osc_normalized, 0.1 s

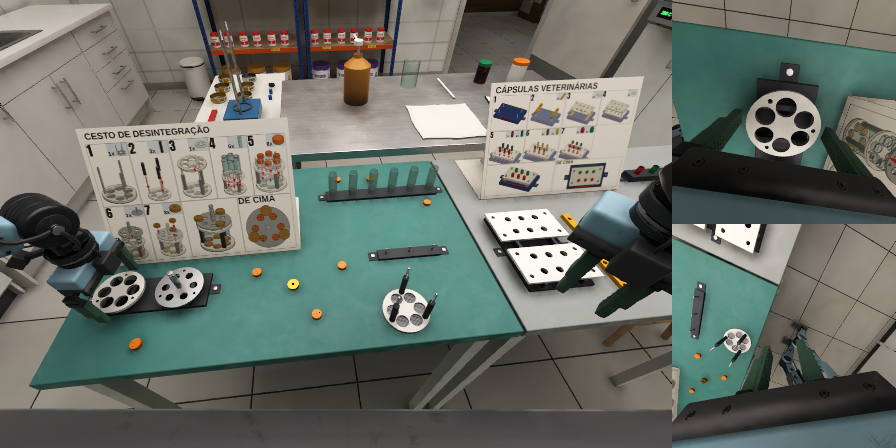R 302 -307 241, 0 0 -100, -74 -67 0, 34. L 429 448 31, 1 -1 -100, 100 0 1, 110. Base. Head 0 47. Camera 122 0 560, 68 0 -73, 0 -100 0

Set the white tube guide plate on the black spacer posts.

[0.000, 0.000, 0.000, 0.000, 0.000, 0.000, 0.39, -0.001, -0.001, -0.002, 0.000, 0.000, 0.000, -0.27, 0.000, 0.000, 0.000, 0.000, 0.000]
